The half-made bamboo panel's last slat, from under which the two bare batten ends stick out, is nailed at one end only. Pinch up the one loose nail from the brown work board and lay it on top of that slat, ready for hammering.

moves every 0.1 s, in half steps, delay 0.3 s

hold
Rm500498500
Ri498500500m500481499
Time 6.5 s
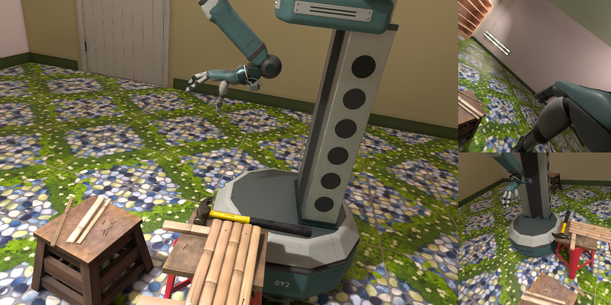C527 R490590518453588500413453511096t515488623i521606624m504606625e478494523

Ri496500500m500456485
Ri495500500m501444462
Rm502458456
Ri498500500m502481468
hold
Rm501498493
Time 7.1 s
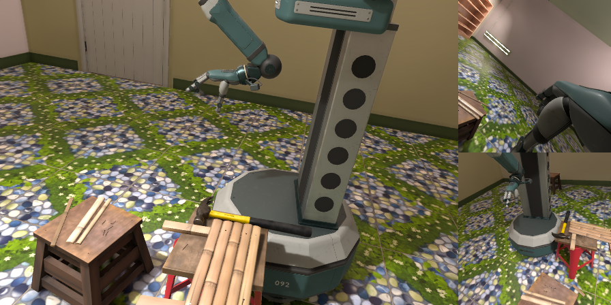C527 R490590518453588500413453511073t515488623i517605624m505548592e478494523

Rt500501500i499499500m500500495
R500502492500496500500t500511501i499489501
R499504478500490498500t500514501
R499506461501484494500t500514499i500485496
R498508447501478494500t500511493i500487489
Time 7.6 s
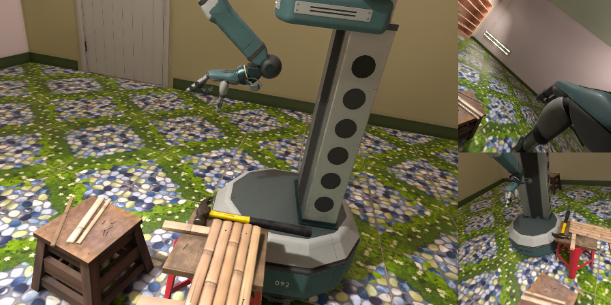C527 R490590517453588500412453511067t515491624i515602625m506544575e478494522

R499510433502472491500t500513486i501486483
R501512422502468491500t500511485i501489487
R499512416502466489500t501512488i501490493
R499512412502466489500t501512494i501490498
R500512408504466489500t501508498i501494500
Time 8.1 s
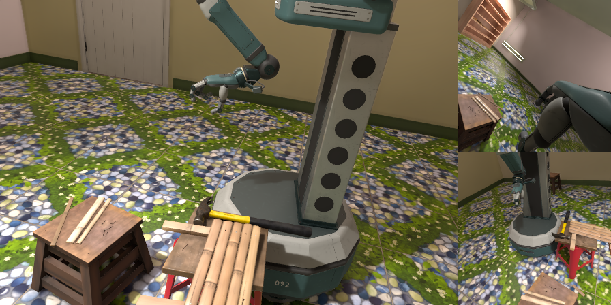C527 R490592502459591491409459491032t516513612i516578609m506544575e478490505

R499514404506466490500t501503499i501495500
R498514402506466490500i500497500
R499514398506466488500
R501514395506468488500t500503500
R501514393508470490500t500504500
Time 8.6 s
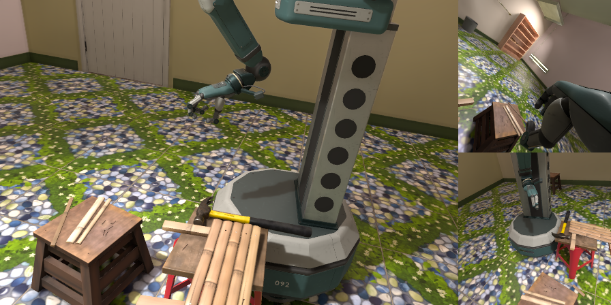C527 R490596478472595484414468461017t517523606i517568608m506544574e484481480

R501514393508472490500t499500500i500498499
R502514393508474490500t500502499i501496498m500500498
R503516395508476492500t500500499i500499500m500500499
R502516393508478492500t500503499i500498499m500500499
R501514393508478492500t500501501i499502501m500500501
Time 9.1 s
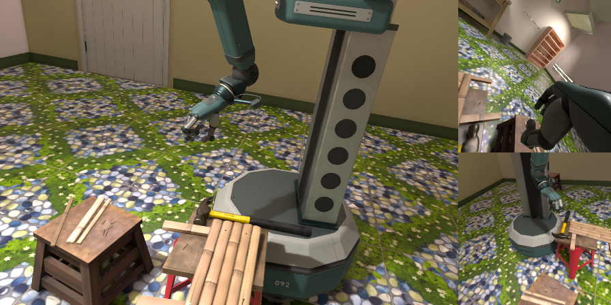C527 R490601450485598486425479437014t517525606i518565607m506544574e496471461

R503514395510480492500
R503514403508482492500i500502501
R503510413507486494500
R502508434505490497500
R502506454503492497500
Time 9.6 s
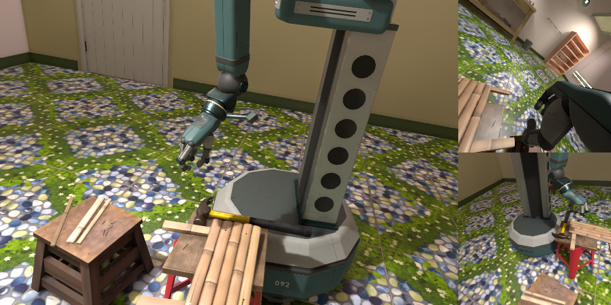C527 R490605423494600492437490423012t517527606i517566608m506544574e507467451

R503504475503496497500
R502502489
hold
hold
hold
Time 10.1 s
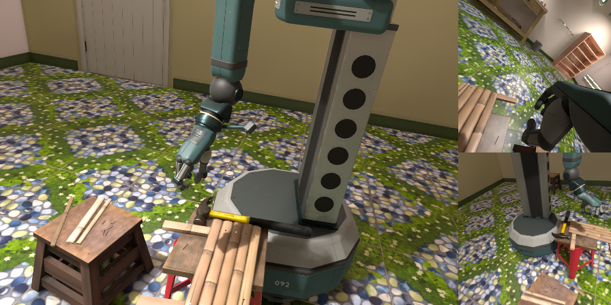C527 R491607413497600496442495419013t517527607i518567608m506544574e511468448

R500502500
R500512500e500514500
R500526500e500528500
R500540502e500540500
R500550500e500550500
R500554500e500556500
R500548500e500550500
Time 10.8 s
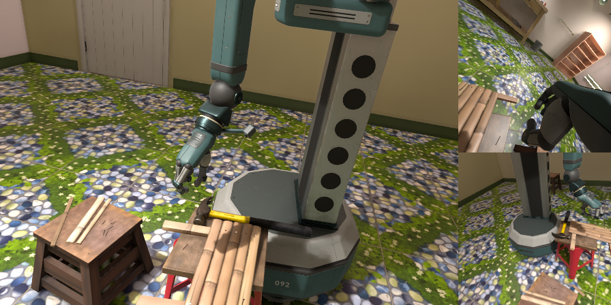C527 R491611413497600496442495419013t517527607i518567608m506544574e511473448

R500544500e500546500
R500542500e500544500
R500542500e500544500
R500540500e500542500
R500540500e500540500
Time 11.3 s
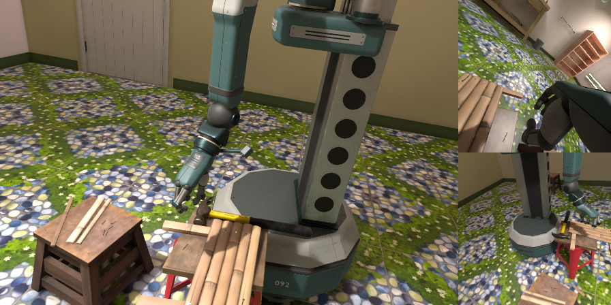C527 R491624413497600496442495419013t517527607i518567608m506544574e511487447

R500540502e500542500
R500540502e500542500
R500538500e500540500
R500538500e500540500
R500532500e500532502
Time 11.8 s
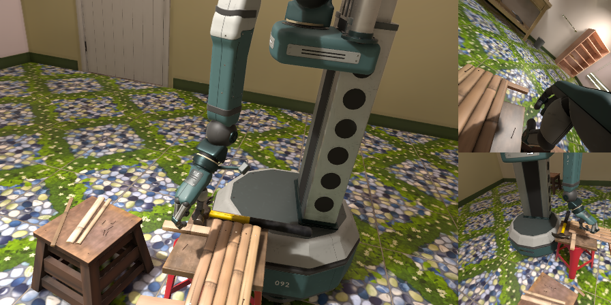C527 R491635413497600496442495419013t517527607i518567608m506544574e511498448

R500520500e500522502
R500508500
hold
hold
hold
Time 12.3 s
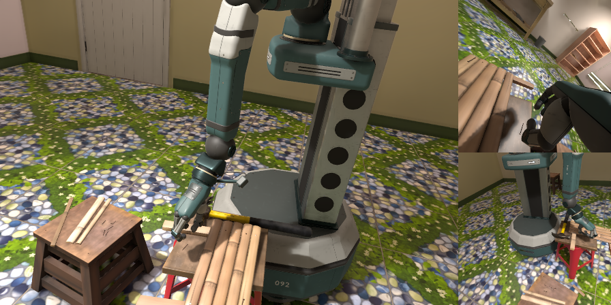C527 R491643413497600496442495419013t517527607i518567608m506544574e511504448

hold
R498510500
R496522501
R494534501500502500500
R496538501
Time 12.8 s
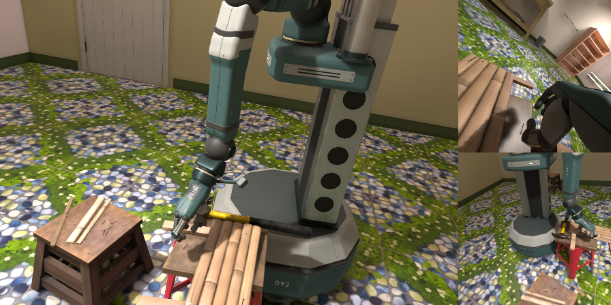C527 R491644413497600496442495419013t517527607i518567608m506544574e511505448

R498538502
R498534500
R498524500
R500516502
R500510500
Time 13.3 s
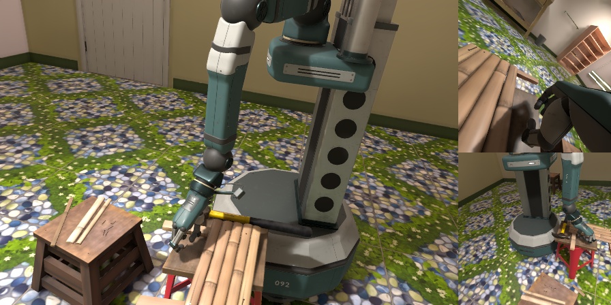C527 R490653413497600496441495419013t517527607i518567608m506544574e511514448

R500508500
R497504503
R493502506498502500500
R491502506
R490502508500502500500
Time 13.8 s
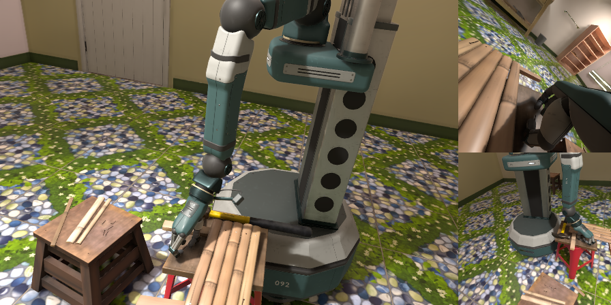C527 R489656413497600496441495419013t517528606i518567608m506544574e511517448

R490502508500502500500
R492500508500504500500
R492500508
R491500506500502500500
R497500503t500499501
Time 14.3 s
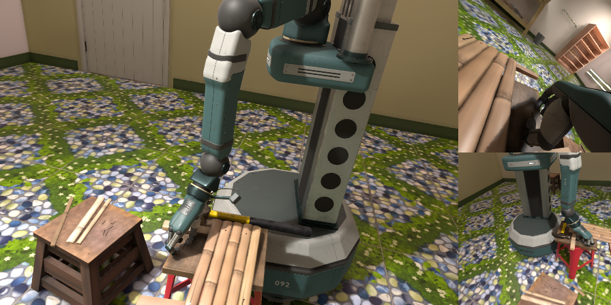C527 R487656415497600496439495421012t517528606i518567608m506544574e509517449

R500498498
R502500498
R502504500t500499500
hold
R500504500
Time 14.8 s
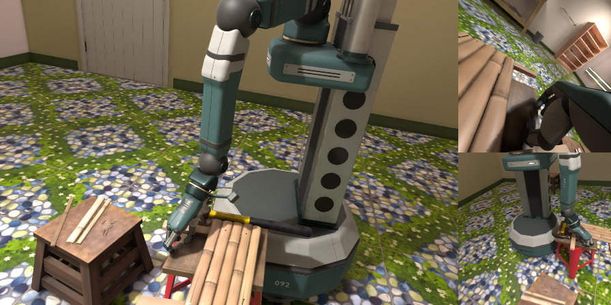C527 R486656415497600496438495422013t517527607i518567608m506544574e508517450

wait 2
R500504500t501504501i500495500
R502506500
Ri501495500
Rt501503500i501495500
Ri501495500
R500508500t500498501i500495500
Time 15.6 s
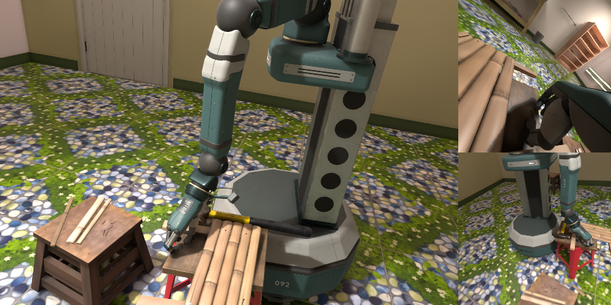C527 R486656415497600496438495421009t517529606i518563608m506544574e509517450

Ri500495500
R500506500i500495500
Rt500497501i500496500
Rt500499501
Rt500502500i500499499
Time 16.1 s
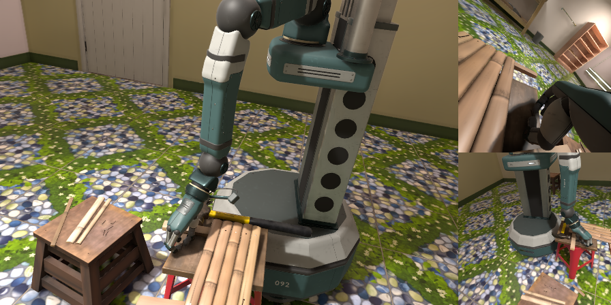C527 R486656415497600496438495421004t517531605i519556607m506544574e509518450

Rt501504500i501498499m500500497
Rt501506499i501496498
R500504502500498502500m500500497
R500500502t500504500i500496499m500500497
R500494500500500500500t500503500i500497499m500500497
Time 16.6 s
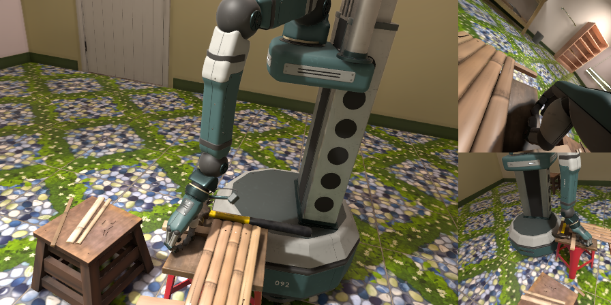C527 R486656415497600496438495421000t517533605i519552606m506544572e509518450

R500488500t500504499i500496499m500500497
R500482500t501505499i501496499m500500497
R500476500m500500497
R500472500i501495498m500500497
R500474500t500505498i500495497m500500497
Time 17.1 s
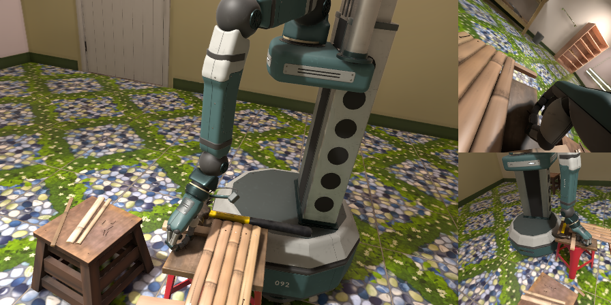C527 R486654415496600496439495421000t518537605i520549606m506544567e508516450

R500482500m500501498
R500490500t500506497i500494496m500501498
hold
hold
hold
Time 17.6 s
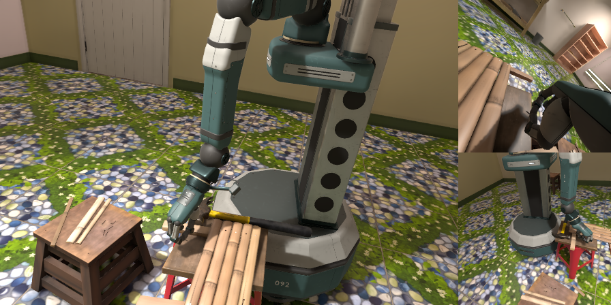C527 R486649415496600496439494421000t518537606i521548607m506544564e508510449

R502498502501504494500
R504494501503510487500
R509490502504516481500
R511490504505522476500
R515492503504526474500
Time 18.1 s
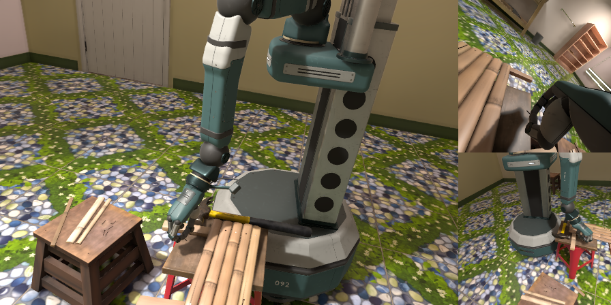C527 R487649416499600497437497423000t518537606i520549607m506545563e508509449

R515492503504528474500
R517494504504528474500
R518496506503528477500
R518496506503530479500
R518498506503530479500
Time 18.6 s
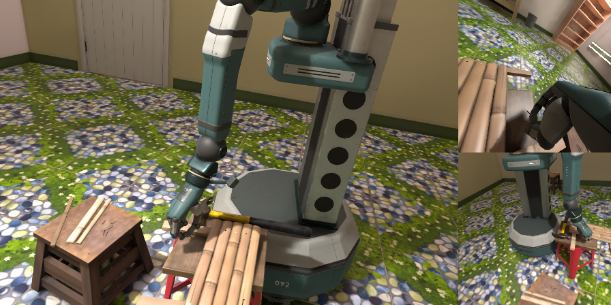C527 R491646416521598498423515438000t518537606i520549607m506545563e509504449

R520498506503530479500
R520500506504530481500
R520500506506532480500
R520502506506532482500
R519504504504532483500
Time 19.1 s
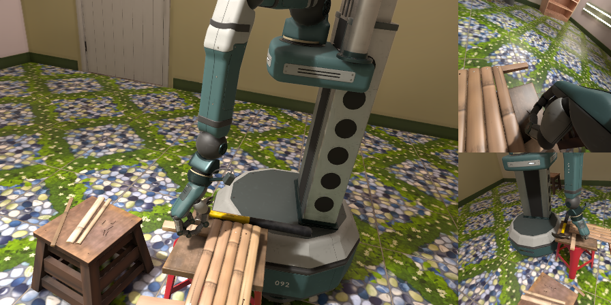C527 R497645418538592492413533462000t518537606i520549607m506545563e510502449

R520504506505534485500
R518506506505534485500
R515506505505532487500
R513508503506530488500
R511508504504526491500
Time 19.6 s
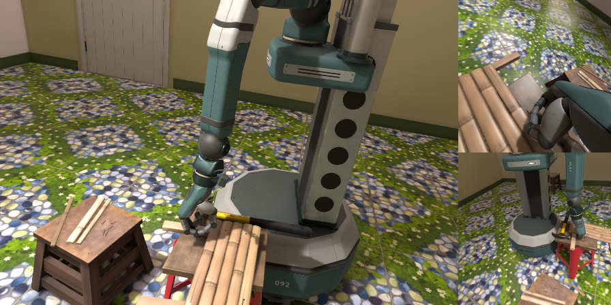C527 R502646419549586483413548491000t518537606i520549607m506545563e512501447

R509508502503520493500
R504506501503514495500
R502502502502508498500
hold
R500500500
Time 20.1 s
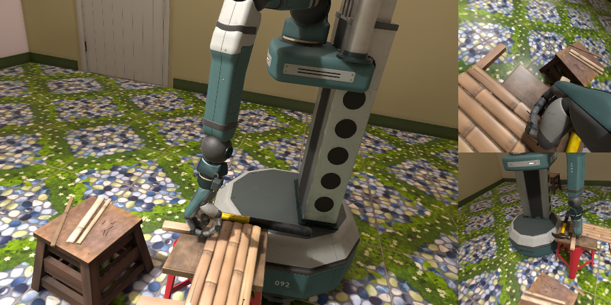C527 R506648419551582474418555513000t518537606i520549607m506545563e513503446

hold
hold
R500504500
R500508500
R498510502500498500500
R498508502
